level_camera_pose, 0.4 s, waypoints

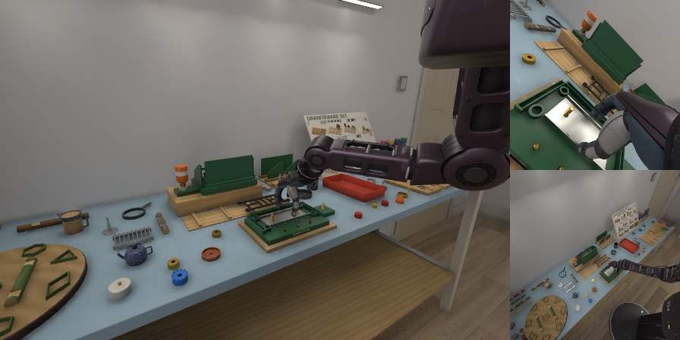R 86 302 624, 0 100 1, -55 -1 84, 45, tips 13 11 105, 20 68 106, 5 71 106, -9 34 54, -18 33 49. Base. Camera 355, 0 29 96, 100 1 0
R521576406500600501445499584045t500500500i500500500m500500500r500500500l500500500 B500500500

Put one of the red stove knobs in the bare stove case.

R528571405500600500416500555036t500505499i500493499m500493500r500500501l500500501
